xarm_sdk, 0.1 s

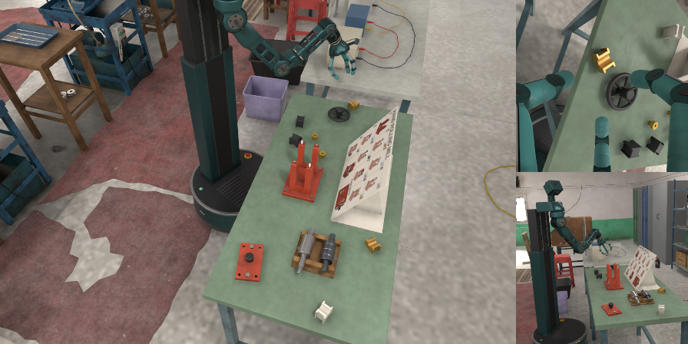R 367 459 149, 56 -8 -83, 32 -90 30, 71, tips 0 -44 152, 38 22 152, -38 22 152. Base. Camera 1218 -929 1233, -48 45 -75, 70 71 -2
arm.set_servo_cartesian([366.8, 458.6, 149.0, 160.1, -28.4, 29.2])
arm.set_gripper_position(406)
arm.move_thumb(0.0, -43.6, 152.3)
arm.move_index(37.8, 21.8, 152.3)
arm.move_middle(-37.7, 21.8, 152.3)
base.move(0.0, 0.0, 0.0)

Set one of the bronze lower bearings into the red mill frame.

arm.set_servo_cartesian([381.7, 454.7, 134.2, 164.6, -23.3, 26.0])
arm.set_gripper_position(418)
arm.move_thumb(0.0, -44.8, 152.3)
arm.move_index(39.2, 22.5, 152.3)
arm.move_middle(-38.4, 22.6, 152.3)
